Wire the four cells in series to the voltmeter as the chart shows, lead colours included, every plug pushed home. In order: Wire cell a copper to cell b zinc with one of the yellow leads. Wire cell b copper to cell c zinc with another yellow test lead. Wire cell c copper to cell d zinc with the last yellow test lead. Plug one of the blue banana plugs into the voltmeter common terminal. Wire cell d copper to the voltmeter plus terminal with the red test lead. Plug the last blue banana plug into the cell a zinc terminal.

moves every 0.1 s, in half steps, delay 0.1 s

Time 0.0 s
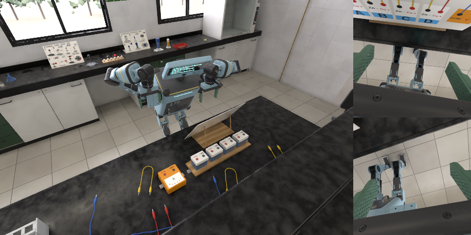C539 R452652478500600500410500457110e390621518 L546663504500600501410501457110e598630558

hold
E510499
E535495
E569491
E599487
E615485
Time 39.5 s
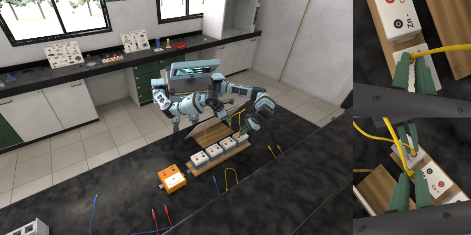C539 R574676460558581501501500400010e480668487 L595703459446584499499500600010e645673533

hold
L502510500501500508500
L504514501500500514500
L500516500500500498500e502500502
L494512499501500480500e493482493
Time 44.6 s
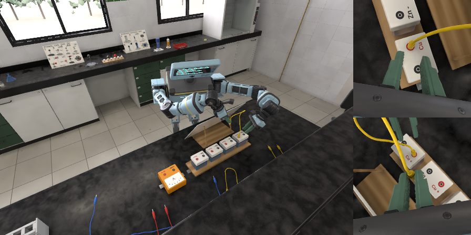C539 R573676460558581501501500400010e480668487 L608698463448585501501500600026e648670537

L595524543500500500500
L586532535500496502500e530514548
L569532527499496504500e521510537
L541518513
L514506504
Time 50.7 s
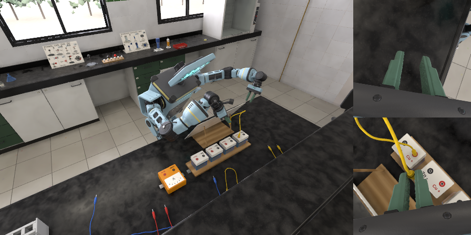C539 R573676460558581500501500400010e481674438 L640704558460584464433501574026e609674633

R480500483500508500500 B499491522
R479500484500508500500 B499491521
R479500487500508500500 B500491520
R480500485500508500500 B500491520
R482502483500508500500 B500492520
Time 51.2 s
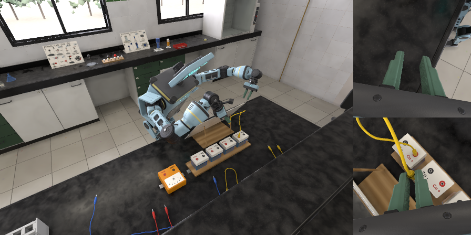C539 R573676459558581501501500400010e484674433 L637704567463584461427500569026e601674639

R482502486500508500500 B499492519
R482500489500508500500 B499493517
R483498490500506500500 B500493517
R484500487500506500500 B500493516
R487502487501506502500 B500493516
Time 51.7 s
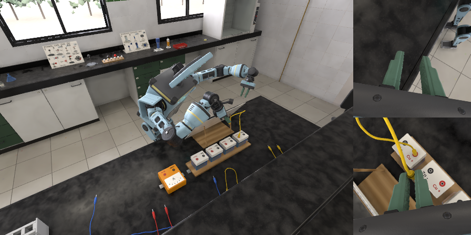C539 R573676459558581500501500400010e486675429 L635704575466584458423500564026e593674645

R485500491501506502500 B499494515
R485498491500506500500 B499494514
R486498490500506500500 B500494513
R489500490500504500500 B500495512
R490502492500504500500e484496493 B500495511
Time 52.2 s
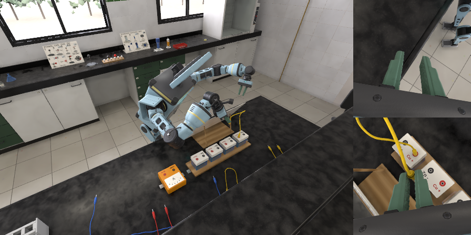C539 R573676460558581500501500400010e488675426 L632704580468584457420501560026e587674648

R490500494500504500500 B500495510
R490498494500504500500 B500496510
R492502493500504500500 B499497509
R494500494 B499497508
R494500497500502500500 B500497506
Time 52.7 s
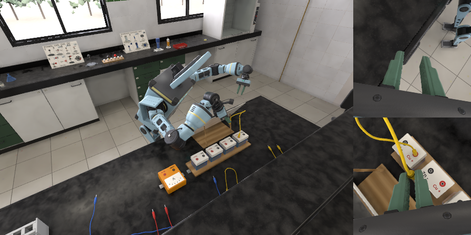C539 R574676460558581500501500400010e489674424 L630704585470584455418500557026e583674651

R493500495 B500497505
R495500496500502500500 B500498504
R496500497500502500500 B500499504
B500499503
R500500500
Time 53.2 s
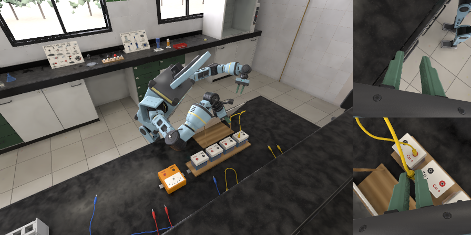C539 R573676460558581500501500400010e490674422 L629704587470584455417500556026e581674652

R499500498
hold
hold
hold
R502474490494478501500
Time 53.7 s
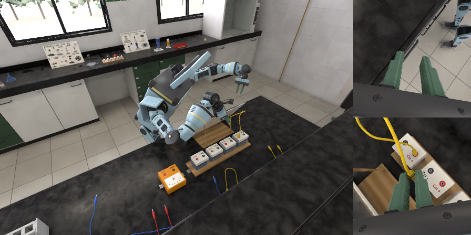C539 R573676460558581501501500400010e490674422 L629704587470584455417500556026e581674652

R504452478487454502500
R508464467487444502500
R511496461492444502500
R512532458496446502500
R513558460499444503500
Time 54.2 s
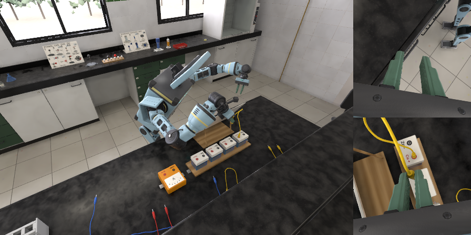C539 R576672451551583522548494412010e490674423 L629704587470584455417500556026e581674652

R512578467503444501500
R510586475505444502500
R505584484507444501500
R501572493509448500500
R499542498504468500500
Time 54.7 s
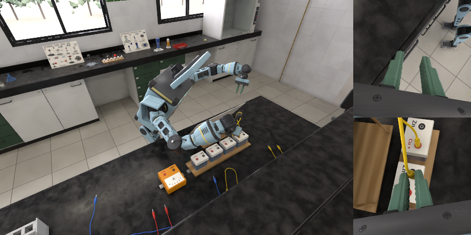C539 R577693445531581549585499448010e493686424 L629704587470584455417500556026e581674652

R500514500
hold
R498500501500500500500
R500502500
R504508507503500501500
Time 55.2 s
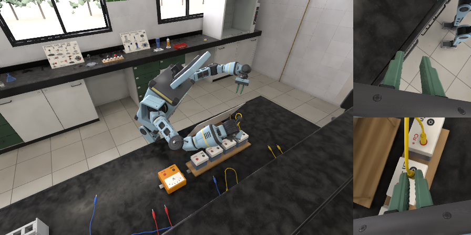C539 R577695446529581551588500452010e494686425 L629704587470584455417500556026e581674652

R506516517504500503500e503502501
R507520523504500503500
R508520520
R505520513503500501500
R502516504
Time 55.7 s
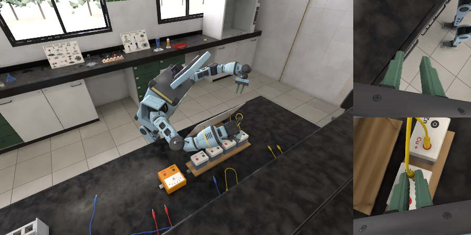C539 R579700450527580554588503452010e495689425 L629704587470584455417500556026e581674652

hold
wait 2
R500500500
hold
R501504497
R500506496
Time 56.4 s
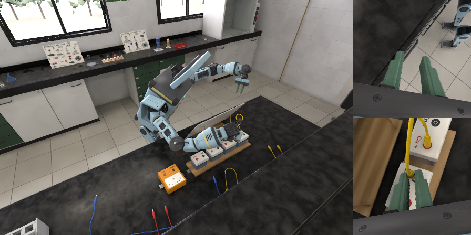C539 R579701450527580554588503452010e494690425 L629704587470584455417500556026e581674652

R502508499
R501508502
R502506504
R502506504
R501508502
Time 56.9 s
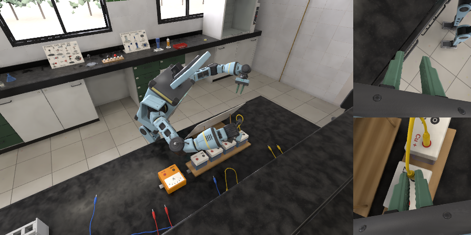C539 R579703450527580553588502452010e494690425 L629704587470584455417500556026e581674652

R500512500
hold
hold
hold
R499510498507500496500
R498514496512500494500
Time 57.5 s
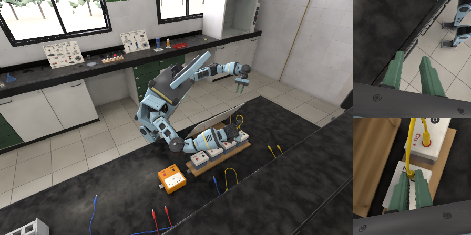C539 R579703450528579554588502452010e493692425 L629704587470584455417500556026e581674652

R500516500497500504500
R502514504481500512500
R500514500494500505500
R498512496512500494500
R499510498504500500500
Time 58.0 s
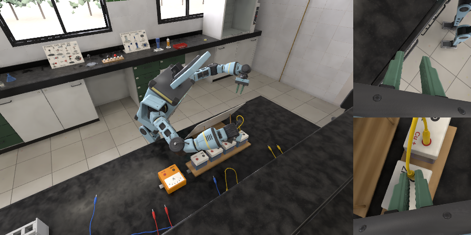C539 R579705450530577557587502452010e493693425 L629704587470584455417500556026e581674652

R501510502487500509500
R500510500492500506500
R498510496505500497500
R498510496
R499510498499500503500
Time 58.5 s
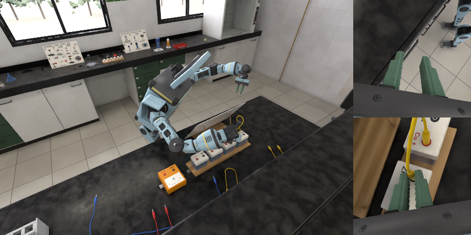C539 R579705450529577556587502452010e493693425 L629704587470584455417500556026e581674652

R500510500
R500510500496500505500
hold
R499510498495498503500
hold
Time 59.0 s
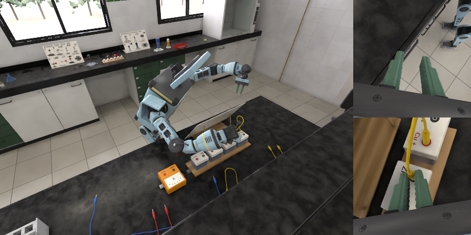C539 R579705450528579554588502452010e494692425 L629704587470584455417500556026e581674652

R499510498497500504500
hold
hold
R499510498497500504510
hold
hold
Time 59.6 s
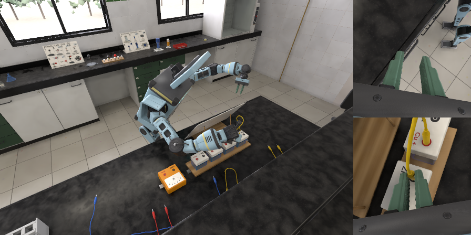C539 R579706450527580554587503452020e494692425 L629704587470584455417500556026e581674652

hold
R499498503499498498500
R501502506495496496500
R503502505495496496500
hold
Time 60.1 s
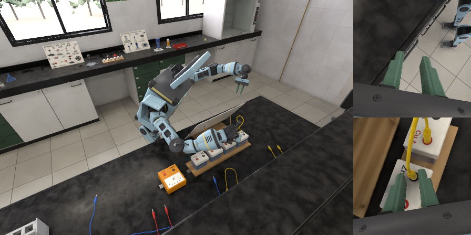C539 R579706450527581552589500454020e494693425 L629704587470584455417500556026e581674652

hold
hold
R500504500
R503506501
hold
hold
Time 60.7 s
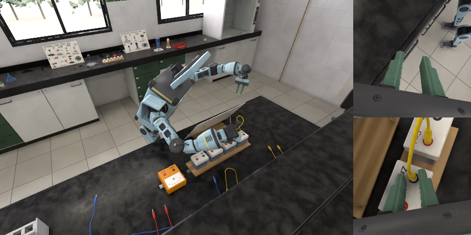C539 R580707451527581552589500454020e494693425 L629704587470584455417500556026e581674652

hold
R500500500500500500480
hold
hold
hold
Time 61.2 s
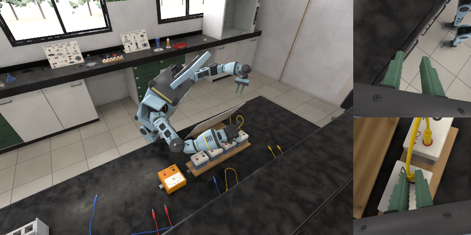C539 R580707451527581552589500454010e494693425 L629704587470584455417500556026e581674652

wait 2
R499500498512500494500
R498500496521500489500
R499504503498500501500
R498506505475500513500e515472503
R497510504493498504500
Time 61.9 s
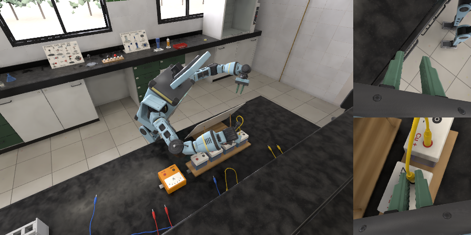C539 R580707451527582551589499454010e494692425 L629704587470584455417500556026e581674652

R495514498520498492500
R500516500506500499500
R505518502481500512500
R505522502488500508500
R504526498510500497500
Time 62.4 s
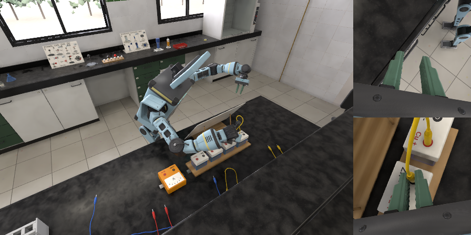C539 R580707451528580553589499454010e494693425 L629704587470584455417501556026e581674652

R502528499
R501526502496500502500
hold
R501522502496500505500
R501514502496500506500
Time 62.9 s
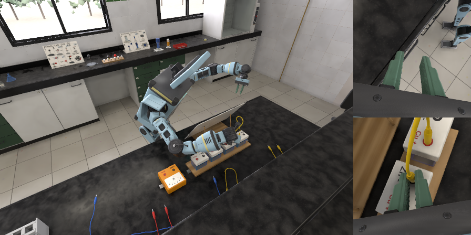C539 R580708451530578555589499454010e493695425 L629704587470584455417501556026e581674652

R500504500494500505500
R500500500494500505500
R499496498
hold
hold
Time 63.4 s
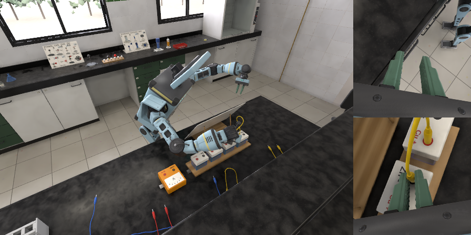C539 R580708451527580553589500454010e494693426 L629704587470584455417500556026e581674652

R499496498500500500516
hold
hold
hold
R495484489
R483454471
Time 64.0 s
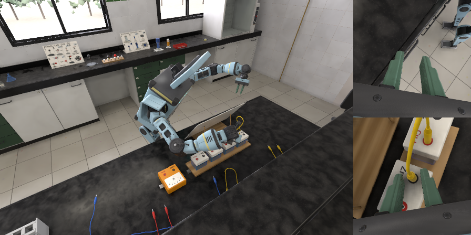C539 R579707450527580553589500454026e494693425 L629704587470584455417500556026e581674652

R479426455498498492500e486458487
R482412453497496481500
R495420446496496475500
R509440435496496475500
R510474436499498494500
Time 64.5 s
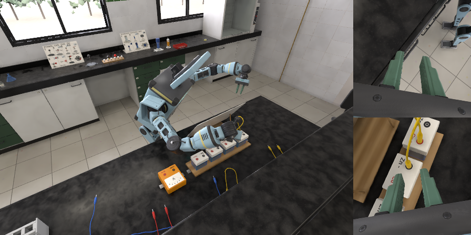C539 R576688438537577552589487456026e491683423 L629704587470584455417500556026e581674652

R497510454503504523500
R490524476504506534500
R493514490501504520500
hold
hold
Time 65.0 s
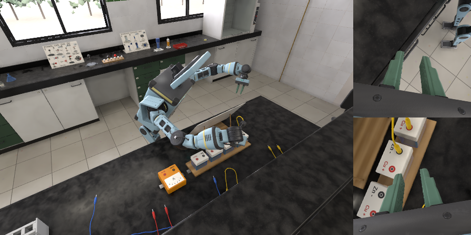C539 R576689429527580553589500454026e497678426 L629704587470584455417500556026e581674652

hold
Re494492496
Re490482494
R500500500e487476493
Re487472493
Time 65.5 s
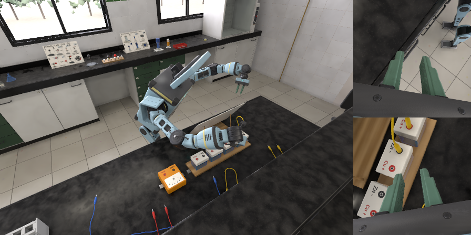C539 R576689429527581553589500454026e495675425 L629704587470584455417500556026e581674652

Re486472494
Re487474496
Re489476497
Re490472498 Le501498502
Re491472500
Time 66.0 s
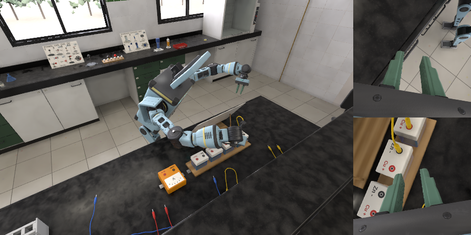C539 R576689429527580553589500454026e492668424 L629704587470584455417500556026e581673652

Re494470501
Re492472502
Re495472503
Re491472505
R499500498e498472505
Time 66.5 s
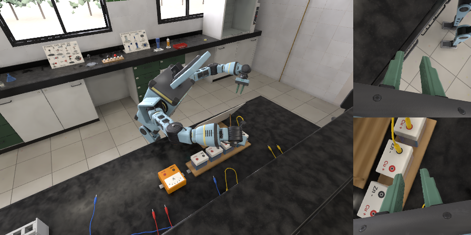C539 R576689429527580553589500454026e490660425 L629704587470584455417500556026e581673652

Re499470507
R500500500498500501500e497474508
Re500474509
R500500500e501472511
Re500478509
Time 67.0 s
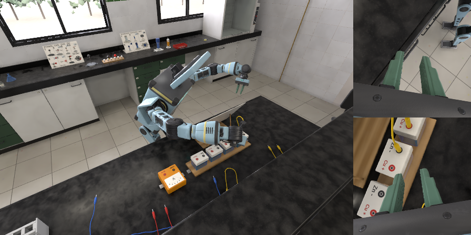C539 R576689429527581553589500454026e489653427 L629704587470584455417500556026e581673652

hold
hold
hold
R497504490481500507508e507492505
R493510479461500516500e510488511
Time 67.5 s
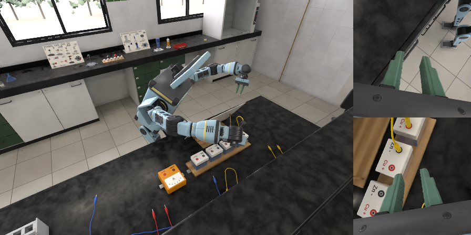C539 R576689429526582551589500454026e490651428 L629704587470584455417500556026e581673652

R490514467454500519500e512486514
R486520455454500519500e512484514
R482524444452498520500e513490511
R481524436452496520500e512496510
R477528429453494518500e508500503
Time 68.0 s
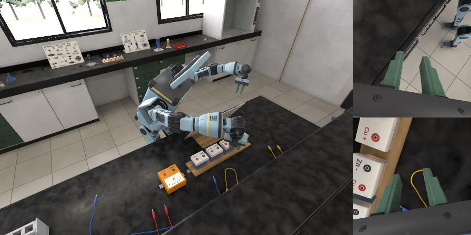C539 R572695415508599508590496457034e493648431 L629704587470584455417500556026e581673652

R475528425453492518500e504502500
R473530422454492519500e501510497
R474530423454490519500e496516493
R472532424453488518500e492514488
R474532428455486517500e486516487
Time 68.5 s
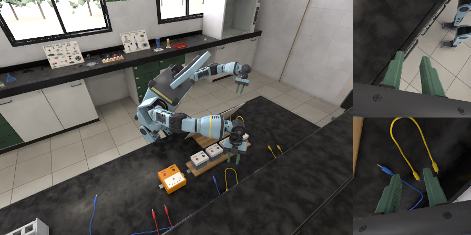C539 R565703394494593465595494468034e493651430 L629704587470584455417500556026e581673652

R477534438455482517500e489522483
R481538445456480516500e485528480
R487542457456478516500e485534480
R492542471460478514500e485532483
R498528487477484507500
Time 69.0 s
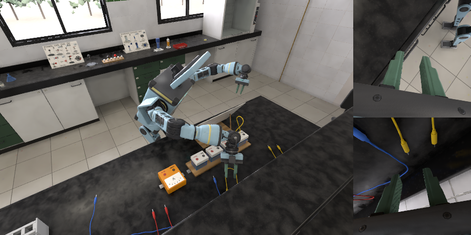C539 R561712382492573433599499486034e489658425 L629704587470584455417500556026e581673652

R501510497492494502500
R500498500
hold
hold
hold
R495526489500504500500
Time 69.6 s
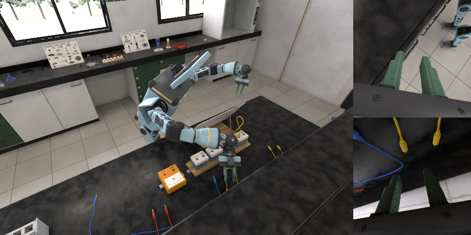C539 R560714381494568427600500491034e489659425 L629704587470584455417500556026e581673652

R488550477501506502500
R485562472501508502500e503542492
R486558473500508500500e504546491
R491552482
R496540488
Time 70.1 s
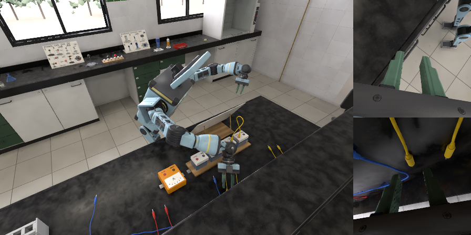C539 R557728374489569428599500485034e490669423 L629704587470584455417500556026e581673652

R499526494
R500516496
hold
hold
hold
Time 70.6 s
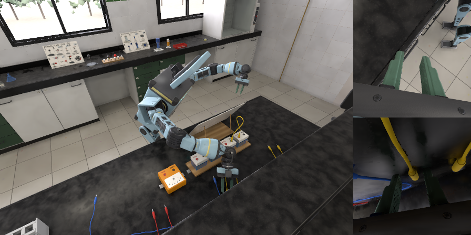C539 R557731374489568428599500485034e490670423 L629704587470584455417501556026e581673652

R501508497500500500466
hold
hold
hold
hold
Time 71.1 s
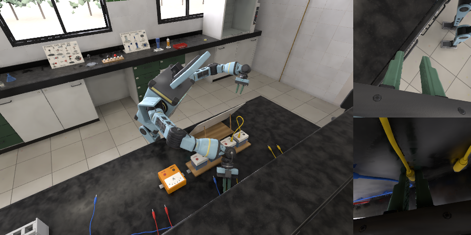C539 R557731374488568427599501485010e491670423 L629704587470584455417500556026e581673652

hold
R503484501 L485494492498502496500
R504440507 L460482478494504492500
R504396512 L437472469491504491500
R501380515e486442507 L425474469494502492500
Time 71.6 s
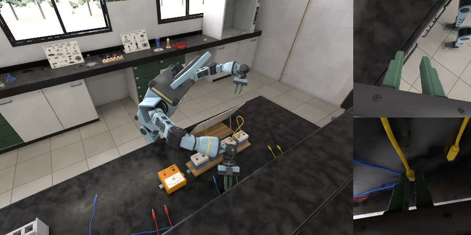C539 R558720375489568428599500485010e489665423 L621701583473584453418506557026e578673657

R503378514e490442512 L424478467495502494500
R505380513e497446515 L427480463
R502380513e499452516 L429480462497502499500
R499378512497502499500e498450519 L428478461
R492378511496502497500e496450518 L426478461
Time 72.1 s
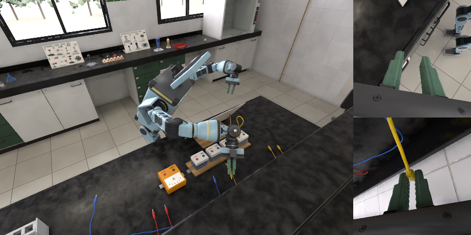C539 R558684379489568427599500485010e487651427 L600694571476583450419511558026e574672662

R485378510496502497500e489450519 L428478461
R475380508496502497500e484452517 L431478461
R471382508496502497500e482454518 L432478461
R468384508e486456521 L434476460499500503500
R465388507e490456523 L434476460500500504500
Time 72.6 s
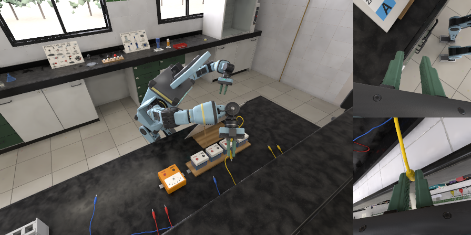C539 R552655381490566426599497484010e484638432 L583689562475583451419510558026e576669659

R466396504 L440478461502498504500
R467404506 L443480464505498504500
R469426505502498504500 L449488466505498506500
R472454503505496504500 L455494469507496510500
R480480501505498504500 L468498478507496510500
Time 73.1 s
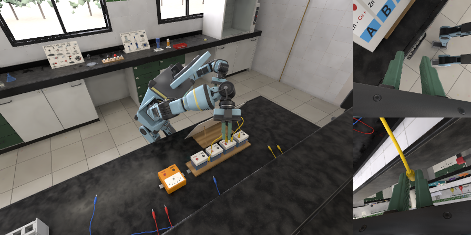C539 R543632382490568428599500485010e482630437 L567685552471584454417502556026e580664651

R490494498 L486498489
R498500501 L497500499
hold
hold
hold
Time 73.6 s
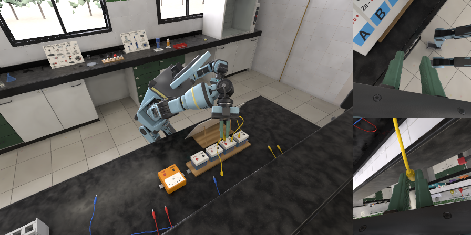C539 R542632382489568428599500485010e481630437 L566685551471584455417501555026e581664649

hold
hold
R500500500
hold
hold
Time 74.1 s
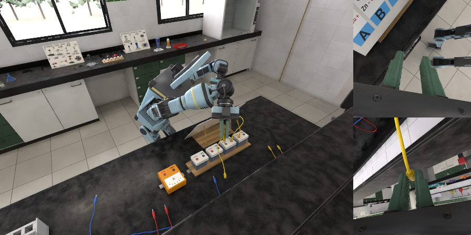C539 R542632382489568428599500485010e481630437 L566685551471584455417501555026e581664649

hold
hold
hold
hold
hold
